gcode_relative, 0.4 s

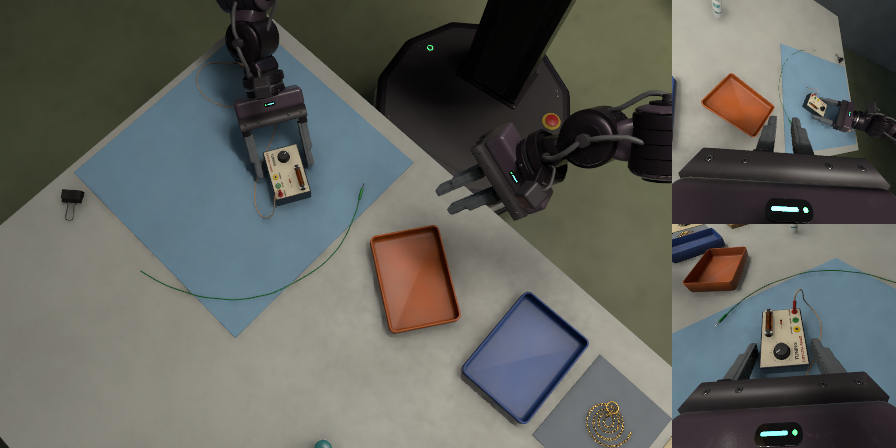R 573 -154 18, 50 62 -60, 78 -63 0, 76. L 535 116 204, 47 -50 -73, -26 -87 42, 20. Camera 882 152 1060, -25 -16 -95, -57 82 1

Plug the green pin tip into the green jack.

T1 G91 G1 X-0.5 Y-0.3 Z-0.2 A0.0 B0.2 C0.0 S19.7
